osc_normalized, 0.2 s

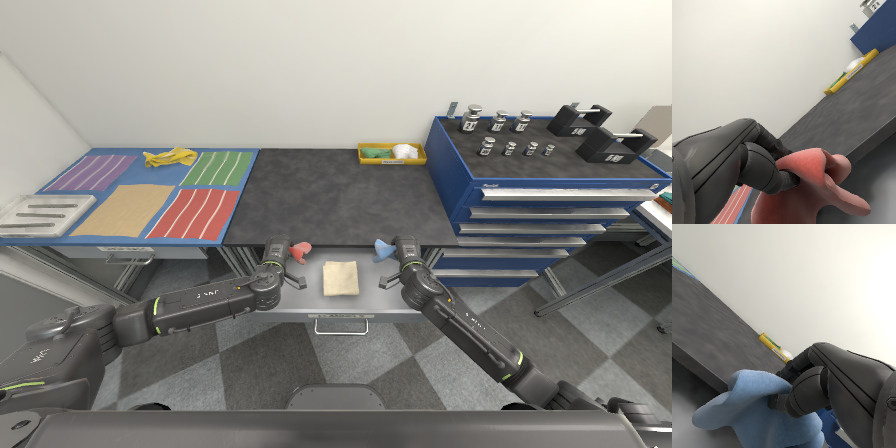R 514 -183 879, 55 -2 -83, 83 -2 55, 6, tips 13 26 106, 21 44 106, 7 44 106, -9 36 47, -18 35 42. L 516 145 878, 56 0 -83, -83 0 -56, 5, tips 12 -24 106, 22 -41 105, 4 -43 106, -9 -36 47, -18 -35 43. Base. Head 0 50. Camera 130 0 1448, 64 0 -77, 0 -100 0

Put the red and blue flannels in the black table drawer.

[0.009, 0.023, -0.042, 0.000, 0.000, 0.000, 1.00, 0.000, 0.000, 0.000, 0.000, 0.000, 0.000, 0.000, 0.000, 0.000, 0.000, 0.000, 0.000, 0.000, 0.000, 0.000, 0.007, -0.020, -0.035, 0.000, 0.000, 0.000, 1.00, 0.000, 0.000, 0.000, 0.000, 0.000, 0.000, 0.000, 0.000, 0.000, 0.000, 0.000, 0.000, 0.000, 0.000, 0.000, 0.000, 0.000, 0.000, 0.000, 0.000]
